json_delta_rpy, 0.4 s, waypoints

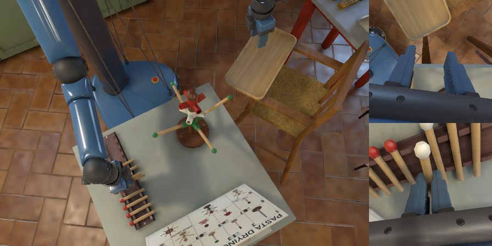R 473 -510 862, 12 13 -98, -77 64 -1, 10. L 642 117 1052, 10 7 -99, 76 -65 3, 44. Base. Camera 764 -556 1859, -21 31 -93, 86 50 -3

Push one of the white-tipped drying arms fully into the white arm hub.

{"right": {"position": {"x": -18.7, "y": 71.3, "z": 27.8}, "rotation": {"roll": 3.2, "pitch": -1.8, "yaw": -25.5}, "grip": 0.09}, "left": {"position": {"x": 0.0, "y": 0.3, "z": 0.0}}, "base": {"forward": -0.2, "left": 0.0, "turn_left": 0.0}}
